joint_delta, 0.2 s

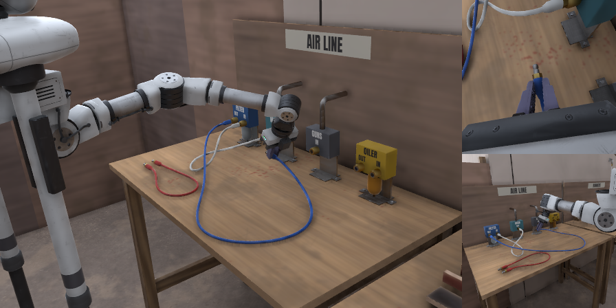R joints 9 98 110 60 99 96 -131, 831 -289 100, 28 47 -84, 90 -44 5, 14. Torso joints 688. Camera -365 -1060 680, 73 58 -37, 60 -80 -8

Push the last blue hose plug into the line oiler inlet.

R469557479615518473529486
